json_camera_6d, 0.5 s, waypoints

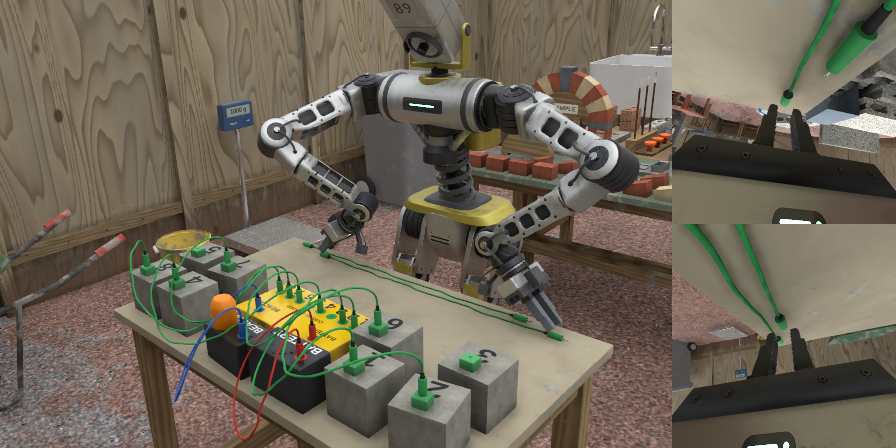R -25 62 1796, -47 51 72, -70 29 -65, 20. L 450 204 1344, 54 81 -22, 70 -29 65, 20. Base. Camera 724, -5 -93 -35
{"right": {"position": [-0.025, 0.062, 1.796], "rotation": [0.540, 0.812, -0.222, -0.701, 0.288, -0.653], "gripper": 0.020}, "left": {"position": [0.450, 0.204, 1.344], "rotation": [-0.465, 0.511, 0.723, 0.700, -0.287, 0.654], "gripper": 0.020}, "base": [0.000, 0.000, 0.000]}

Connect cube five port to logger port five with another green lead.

{"right": {"position": [-0.027, 0.080, 1.804], "rotation": [0.539, 0.812, -0.224, -0.703, 0.287, -0.650], "gripper": 0.020}, "left": {"position": [0.454, 0.227, 1.350], "rotation": [-0.465, 0.512, 0.722, 0.700, -0.286, 0.654], "gripper": 0.020}, "base": [0.000, 0.000, 0.000]}
